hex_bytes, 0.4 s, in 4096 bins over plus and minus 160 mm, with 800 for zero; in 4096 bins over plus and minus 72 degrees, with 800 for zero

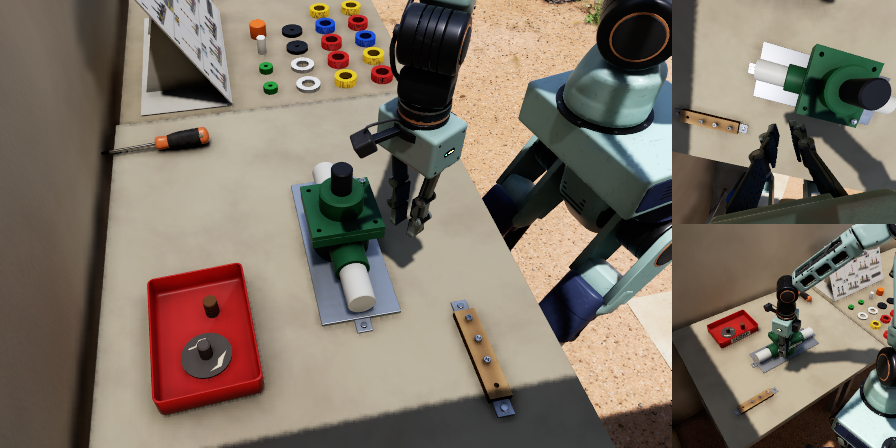R 106 596 559, 0 100 1, -66 -1 75, 21. Base. Camera 717, 0 74 67, 100 -1 0

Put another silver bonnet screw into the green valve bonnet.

8D137198F7F57F980FD98800800800
